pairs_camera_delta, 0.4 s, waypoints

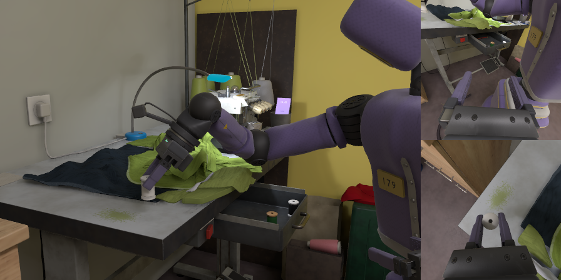R -121 78 791, -62 78 -1, -28 -21 94, 26. L 280 164 608, -33 -3 94, 94 -13 33, 68. Camera 447, 0 -98 -22

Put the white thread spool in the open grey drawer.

R: position x=+125 y=-35 z=+76 rotation rx=-0.4 ry=-13.4 rz=-2.7 grip=-26 | L: position x=+0 y=+0 z=+1
